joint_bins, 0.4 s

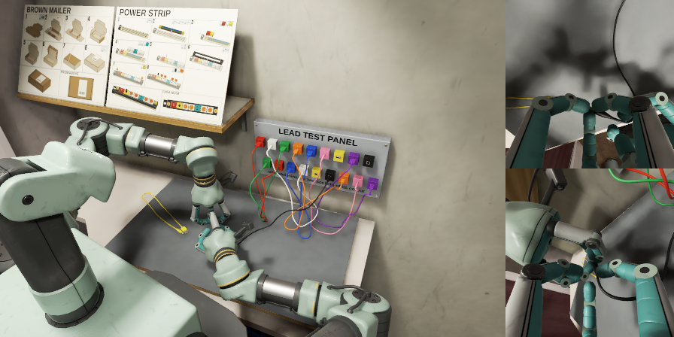R joints 63 15 -98 118 -3 -62 -80, 452 183 126, 59 79 -16, -9 -13 -99, 22, tips 0 -19 132, 16 9 133, -17 10 133. L joints 101 42 -106 109 -116 95 -39, 480 210 107, 2 2 -100, 24 -97 -1, 6, tips 0 12 132, 8 -4 131, -10 -6 132. Torso joints 325. Base. Camera -53 -350 799, 66 50 -56, 57 -82 -6

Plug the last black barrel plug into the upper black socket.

127 123 128 113 121 140 129 38 128 128 128 128 128 128 128 128 128 128 128 128 128 128 128 128 0 128 128 128 126 128 127 128 128 128 128 128 128 128
